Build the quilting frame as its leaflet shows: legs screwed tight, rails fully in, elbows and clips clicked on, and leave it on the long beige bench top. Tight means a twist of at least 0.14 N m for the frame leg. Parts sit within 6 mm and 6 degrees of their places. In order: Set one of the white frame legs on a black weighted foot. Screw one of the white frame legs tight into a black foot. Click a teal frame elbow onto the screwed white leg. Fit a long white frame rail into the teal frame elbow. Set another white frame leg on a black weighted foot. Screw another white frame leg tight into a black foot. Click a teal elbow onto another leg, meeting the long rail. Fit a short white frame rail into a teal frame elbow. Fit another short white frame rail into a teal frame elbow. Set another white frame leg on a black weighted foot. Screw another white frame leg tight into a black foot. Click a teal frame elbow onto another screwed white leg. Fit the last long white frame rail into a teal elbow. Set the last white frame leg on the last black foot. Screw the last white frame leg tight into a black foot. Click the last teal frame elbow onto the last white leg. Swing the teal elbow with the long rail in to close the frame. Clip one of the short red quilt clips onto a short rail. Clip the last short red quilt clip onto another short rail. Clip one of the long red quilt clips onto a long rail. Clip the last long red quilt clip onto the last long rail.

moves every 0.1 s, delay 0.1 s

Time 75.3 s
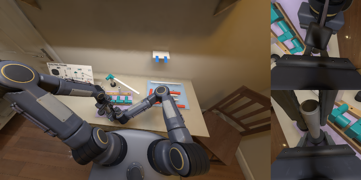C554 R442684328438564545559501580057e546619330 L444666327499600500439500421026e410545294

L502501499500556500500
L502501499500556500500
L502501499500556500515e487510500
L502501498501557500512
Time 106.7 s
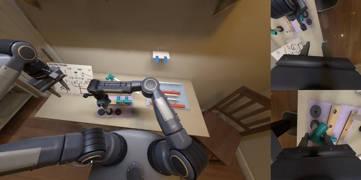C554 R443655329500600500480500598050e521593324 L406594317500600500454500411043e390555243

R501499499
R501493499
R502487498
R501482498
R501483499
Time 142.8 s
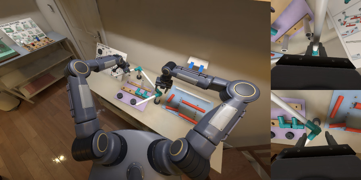C554 R551644353500600499595500468065e608574301 L485649419532585542457474586020e432569330

L506505503
R500499499
hold
hold
hold
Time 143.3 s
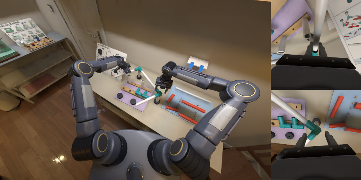C554 R551644353500600499595500468065e608574301 L487652420532585542456474586020e434572332

R500507500
R499515501501499500500
R499520501
R499521500e501513506
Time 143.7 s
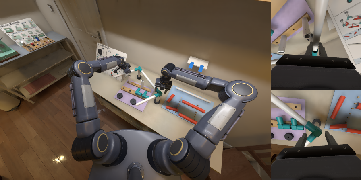C554 R551648354500600500595500469065e608575302 L487652420532585542456474586020e434572332

R499519499e501513506
R500515499e501510504
R500507499
hold
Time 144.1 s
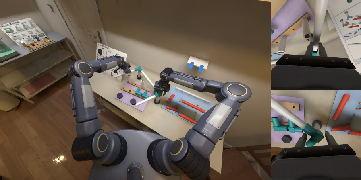C554 R551656354500600500595500469065e609580303 L487652420532585542456474586020e434572331

hold
R500500499500500500460
R500500499500500500460
R500499499500500500460
hold
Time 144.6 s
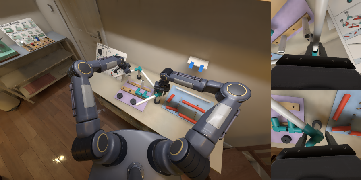C554 R551656354500600500595500469065e609580304 L487651420532585542456474586020e434572331

R500499499500500500460
R500500499500500500490
R500500499500500500490
R500499499500500500490
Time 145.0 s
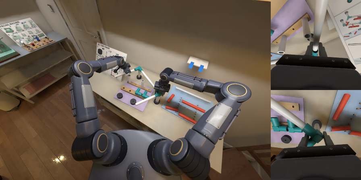C554 R551656354500600500595500469050e609580304 L487651420532585542456474586020e434572332

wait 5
L504499501
L508500504
L510500505
L510499505
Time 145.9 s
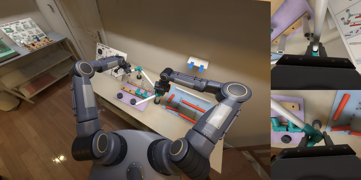C554 R551656354500600500595500469050e609580303 L489652421532585542456474586020e435572332

L512499505
L513499506
L513499506
L512499505e509510505
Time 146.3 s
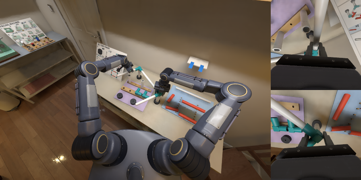C554 R551656354500600500595500469050e609580303 L494652424532585542456474586020e440575334

L509499503
L507499502
hold
hold
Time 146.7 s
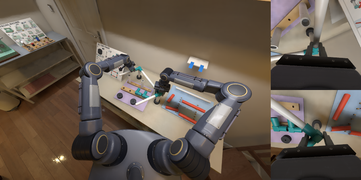C554 R551656354500600500595500469050e609580303 L498652426532585542456474586020e443577336

hold
R499499499500500500515 L499500499
R499498499 L498500498500500500519
R499491499
R500482499 L499497498
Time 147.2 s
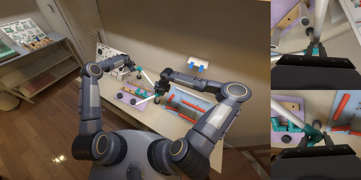C554 R551656354500600500595500469058e609580303 L498652426531585542456474586020e443577336

R499475500 L497491495
R494473499502499499500e496490499 L494484491500501500500
R481479499505496498500 L493482487500506501500
R468488500507493498500 L494484484499511502500
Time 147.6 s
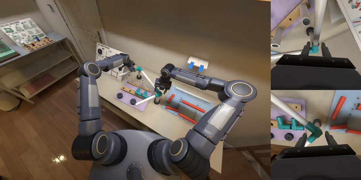C554 R550647354500600501595500469065e608575302 L497649424532585542456474586039e441574334

R457495502510491499500 L496491484498515502500
R451498502512490499503e476499518 L499497485498517502500
R448499501513489499500e473501520 L500500485498519503500
R448499501513489500500e471500519 L500500485499519503503
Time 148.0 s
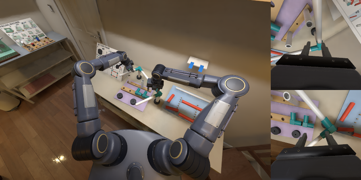C554 R533644355502599515598501482065e599572308 L495644418537587533476474594039e436573333

R447498501513489501500e468499518 L499500485499518503500
R447498501513489500500e466500518 L499501485498518503500
R447498501513488500500e463501517 L500500486498519503500
R447499501513488500500e462502516 L499500486499519503500
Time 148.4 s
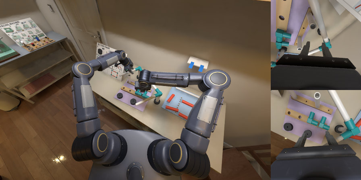C554 R510643356498594533600503498068e585572316 L495645412540589521504476597042e433576333

R450502501513489501500e463504514 L499500486499518503500
R449505501514489501503e462507513 L500499485499518503500
R454514501514488502500 L499500485500519503500
R462523501513488503500 L499500486500518503500
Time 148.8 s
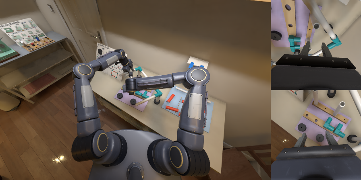C554 R488644357491586550599501516068e569573322 L495645406540591508532478592042e433578334

R470533501513488503500 L499500486500518504500
R476540500513488504500e484533513 L500500485500518504503
R481542499512489504500e491539513 L500500486500518503500
R485542500511490504500e491540510 L501500486500519503500
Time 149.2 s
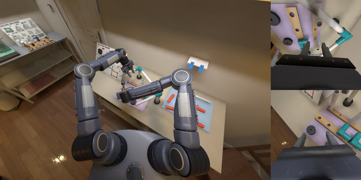C554 R474658358477574563594500533071e558583327 L494645401536593498556480580042e434579335

R488535503508492503500 L502500487500519504500
R491526507505495503500 L503500488501518504500
R494518509 L504500489501518503500
R496512509 L505500489501518503500
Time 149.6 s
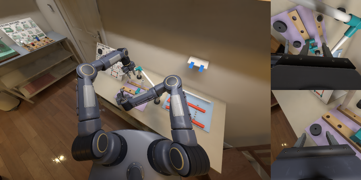C554 R467673359466565568590500544071e554597330 L495646396530595489577483561045e437579335

R498505506 L507500490502518503500e509505504
L508500490502519503500
R501500499 L507500490502518503500
L507500490502518503503
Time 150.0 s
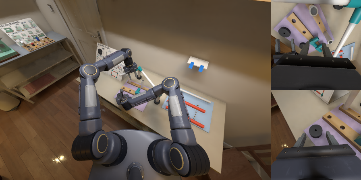C554 R466676362466564568590500544071e553600330 L497646392522596484592485537045e440580336

L507500490502518502500
L508500491503519502500
L508500492503518502500
L508500494503518502500
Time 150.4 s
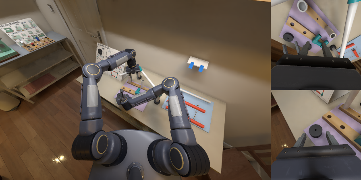C554 R466676362466565568590500544071e553600330 L500647388514597483599488510048e444580337

L508500496503519502500
L509500497503519501500
L509500499503518501500
L510499502503518501500
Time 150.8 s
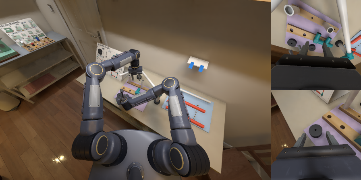C554 R466676362466565568590500544071e553600330 L503647387507598484598490482048e448579337

L510499503503518501500e514507502
L510500503504518501503e512508503
L510500504504518500500e512506502
L511500504504518500500
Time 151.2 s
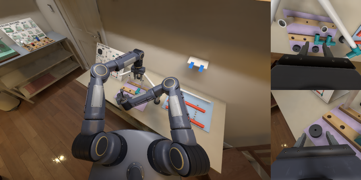C554 R466676362466565568590500544071e553600330 L508647388502599488589493456048e454581338

L511500504503518500500
L511500504503518500500
L510499504504518499500
L511499504504519499500
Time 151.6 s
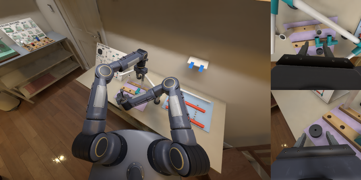C554 R466676362466565568590500544071e553600330 L512647390499600492574495433051e459582338

L511500504503518499500
L511501504503518499500
L510505504503517499500
L509509503503515499500
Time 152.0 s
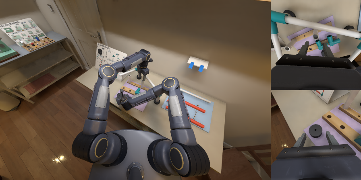C554 R466676362466565568590500544071e553600330 L517648393499600497553498415051e463583338

L506513501502510499500
L502514500
L500509500
L500503499
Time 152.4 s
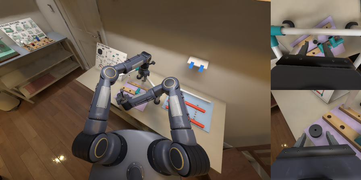C554 R466676362466565568590500544071e553600330 L519653394500600500539500408051e464586339

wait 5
R501499499 L500499498
hold
hold
hold
R497504503501500500500 L500508499
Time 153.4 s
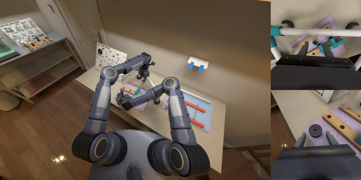C554 R466676362466565568590500544071e553600330 L519654394500600500539500408051e464586339

R494508507 L500517499501500501500e500512503
R492511511 L500523499
R493511513 L500524499
R494510511500499500500 L500522499
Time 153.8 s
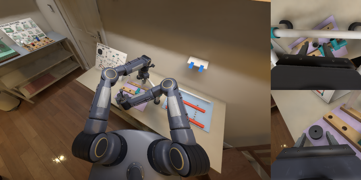C554 R464680365466564569590500544071e551603331 L519660394499600500539501408051e464590340

R495507508 L500516499
R497504503 L500509499
hold
hold
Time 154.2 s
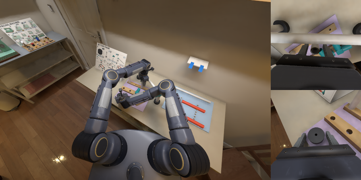C554 R462683369466564569589500545071e549605331 L519668394499600500539501408051e464594340

R501499500500500500460 L500498498500500500468
R501499500500500500460
R500499499500500500460 L500499499
hold
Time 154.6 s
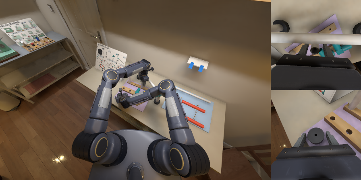C554 R462683369465564568589500545070e549605331 L519668394499600500539501408047e464594340

R500499499500500500460
R500499499500500500490
R500499499501500500490
R500499499501500500490 L500499499500500500492
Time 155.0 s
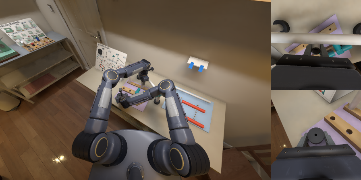C554 R462683369466564569589500545055e549605331 L519668394499600500539501408027e464594340

R500500499500500500500
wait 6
L500490498
L500479498
L497470497500499500500
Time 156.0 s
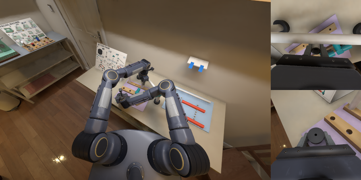C554 R462683369465564569589500545055e549605331 L519667394499600500539501408026e464593340

L493469495500496500500
L484477491500490500500
L475487488500484500500e469486497
L470495486500482499500
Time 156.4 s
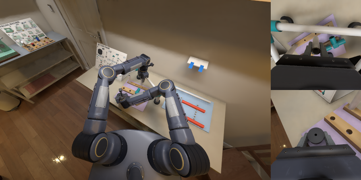C554 R462683369465564569589500545055e549606331 L516655392499600501546501411026e459585339

L469498484500481499500
L469499484500481500500
L471499485499481500500
L470499485499481500500
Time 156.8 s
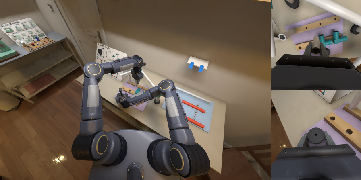C554 R462683369465564569589500545055e549605331 L503654386500600501569501427026e444578336

L470500485500481500500
L470499485500482500500
L470499485500481500500e476489488
L470499485500481500500e477490487
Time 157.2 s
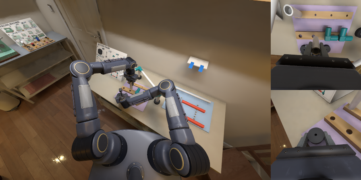C554 R462683369465564569589500545055e549605331 L490654380500600501586501450026e433571331

L470500485500481500500e478489486
L470499485500482500500
L470499485500482500500
L470499485500481500500
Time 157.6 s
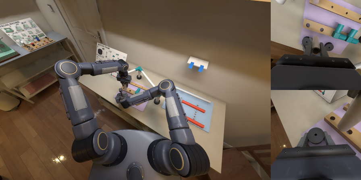C554 R462683369465564569589500545055e549606331 L477655374500600501597500476026e423566325

L472500486499482500500
L477505488499485500500
L485510491500490500500
L492513495500495500500
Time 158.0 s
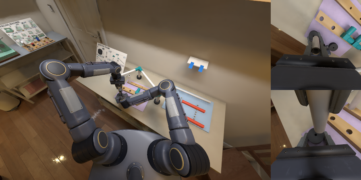C554 R462683369465564569589500545055e550606331 L465655369500600500600500501026e417561318

L497513498
L500508499
hold
L501499499
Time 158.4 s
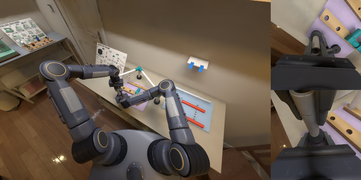C554 R462683369465564569589500545055e550606331 L463661367500600500600500506026e416563318

hold
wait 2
L501502500e499507504
L502506501499499500500
L501507501
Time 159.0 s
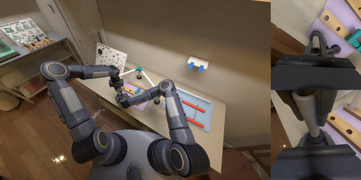C554 R462683369465564569589500545055e550605331 L463662368500600500600500506026e415563319

L501506500500500500500
L501505499
L501505499
hold
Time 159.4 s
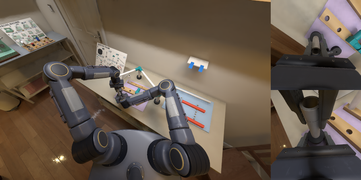C554 R462683369465564569589500545055e550605331 L463665368500600499600500506026e416565320

hold
L501500499500522500500
L501500499500545500500
L501500499500553500500e491514503
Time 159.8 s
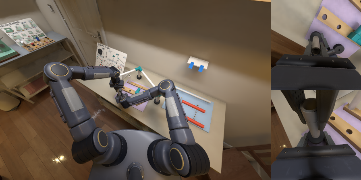C554 R462683369466564569589500545055e549606331 L463665368500600500599500485026e415566321

L501500499500554500500
L501500499500554500500
L501500499500554500500e492513502
L501500499500555500500
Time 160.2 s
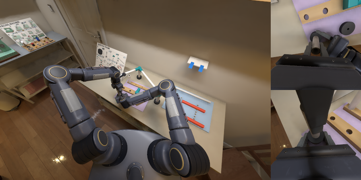C554 R462683369466564569589500545055e550605331 L463665368500600499558500419026e412571321

L500500500500554500500
L500500500500553500500e493513502
L500500500500553499500
L500500500500553500500
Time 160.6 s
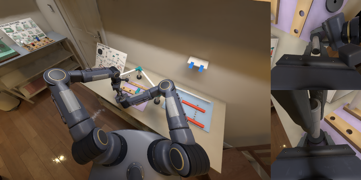C554 R462683369466564569589500545055e549605331 L463665368500600499482499402026e408576322

L501501500500554500500e495513502
L501501500500553499500
L501501500500553499500
L501501500500553499500e495511501
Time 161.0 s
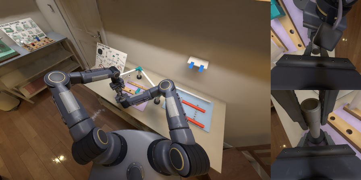C554 R462683369466564569589500545055e550605331 L463665368500600499417499445026e406580322

L501501500500554499514
L501501500500553499512e495513501
L501501500500551500500
L501501500500531500500
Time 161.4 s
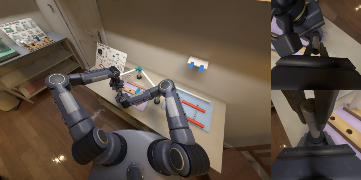C554 R462683369466564569589500545055e550605331 L463665368500600499402500521030e404584322

L501499499500508499500
L501499498500480499500e499501500
L501499499501458500500
L501499499501448501500
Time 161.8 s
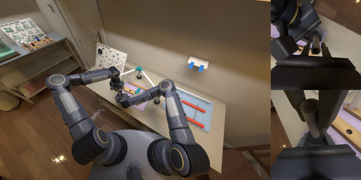C554 R462683369466564569589500545055e550605331 L463666368500600499402500518038e404585322

L501499499500446501500e504492500
L501499499500447500500
L500499499500447500500
L501498499500447500500e505491500
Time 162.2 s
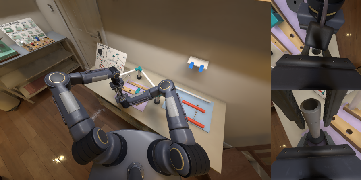C554 R462683369466564569589500545055e550605331 L463665368500600500418500443038e405581322

L500499499500446500500
L500499499500447500500e506491500
L501499499500447501500
L501499499500446501500e507492501
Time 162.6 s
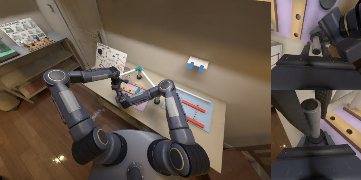C554 R462683369466564569589500545055e549605331 L463665368500600499484500401038e408577322

L501499499500447500500
L500500499500447500500
L500499499500447500500e507491500
L501499499500447500500
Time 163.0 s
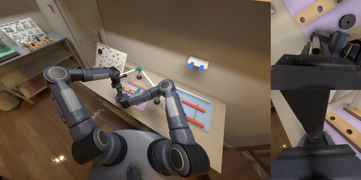C554 R462683369466564569589500545055e549605331 L463666368500600499559500420038e411572321

L500499499500448501500e508492500
L501499499500447501500
L501499499500447500500
L501499499500446500500e509491500
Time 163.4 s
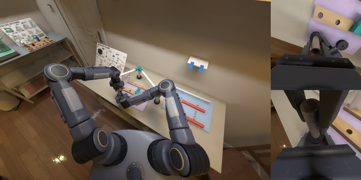C554 R462683369466564569589500545055e549605331 L463665368500600499599500485038e414568321

L501499499500446500500
L501499499500446500500
L500499499501447501480e510491499
L500499499501447501500
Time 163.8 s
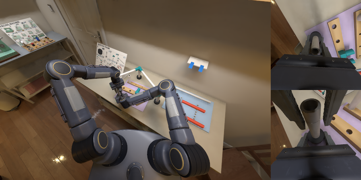C554 R462683369466564569589500545055e549605331 L463665368500600499580500560038e419563321

L501499498500450500500
L501499499500469500500
L500499499500493500500
L501499499500520500500
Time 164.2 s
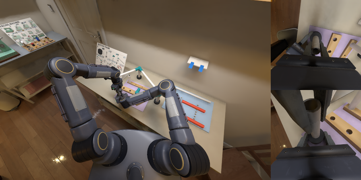C554 R462683369466564569589500545055e549605331 L463665368500600499535501594027e423560320

L501499500500542500500e489511502
L501499500500552499500
L501499500500554499500
L501499500500554499500e489512503
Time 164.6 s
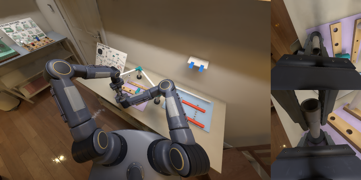C554 R462683369466564569589500545055e550605331 L463665368500600499582501558026e419562320

L501499500500554500500
L501499500500553499500e489513502
L501499500500553499500
L501499499500554499500
